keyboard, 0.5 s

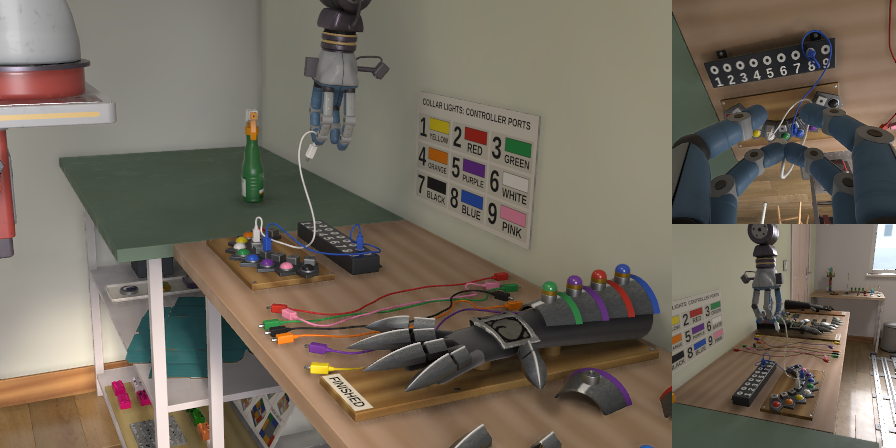R -9 232 1400, -9 100 4, 26 6 -96, 27, tips 18 -21 146, 18 21 146, -18 6 143, -18 -7 143. Base. Camera 451, 0 26 96, 100 -1 0

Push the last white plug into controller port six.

> d49 f85 w17 k5 e5 j13
